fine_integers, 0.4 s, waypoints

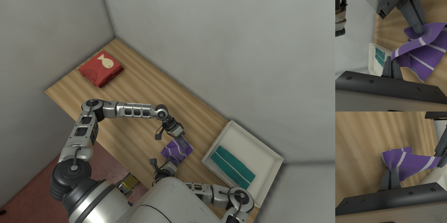R 293 30 833, 58 18 -80, 82 -17 55, 4. L 389 20 899, -14 -83 -53, 8 53 -85, 3. Base. Camera 224 61 1653, 31 16 -94, 63 -77 8
29292,3023,83307,20493,18341,8452,370,38921,1958,89857,-2108,-26753,14740,304,0,0,0

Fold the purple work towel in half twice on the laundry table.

29264,3043,83268,20449,18420,8413,0,38843,1780,89932,-2087,-26747,14761,488,-31,0,0
